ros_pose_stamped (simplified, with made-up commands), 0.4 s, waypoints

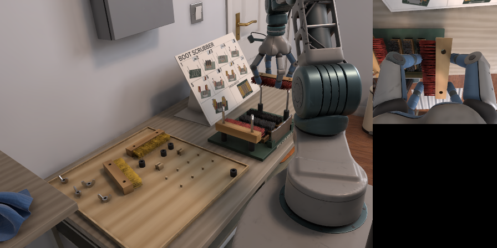R 393 -509 176, 0 0 -100, -74 -67 0, 87, tips 0 -52 157, 54 0 157, 0 54 157, -53 0 157. Base. Camera -45 499 584, 58 -67 -47, -78 -62 -8
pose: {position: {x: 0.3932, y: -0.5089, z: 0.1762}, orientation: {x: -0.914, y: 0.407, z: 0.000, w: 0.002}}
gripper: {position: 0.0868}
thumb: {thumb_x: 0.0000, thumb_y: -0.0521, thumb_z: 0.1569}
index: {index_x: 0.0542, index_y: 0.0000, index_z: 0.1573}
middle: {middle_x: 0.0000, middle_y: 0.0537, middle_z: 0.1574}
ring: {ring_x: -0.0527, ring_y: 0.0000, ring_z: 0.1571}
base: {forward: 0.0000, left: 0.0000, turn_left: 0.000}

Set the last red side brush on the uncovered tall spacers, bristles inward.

pose: {position: {x: 0.3936, y: -0.5065, z: 0.1425}, orientation: {x: -0.913, y: 0.407, z: -0.003, w: -0.007}}
gripper: {position: 0.0721}
thumb: {thumb_x: 0.0000, thumb_y: -0.0378, thumb_z: 0.1544}
index: {index_x: 0.0322, index_y: -0.0010, index_z: 0.1533}
middle: {middle_x: 0.0020, middle_y: 0.0317, middle_z: 0.1533}
ring: {ring_x: -0.0317, ring_y: -0.0010, ring_z: 0.1531}
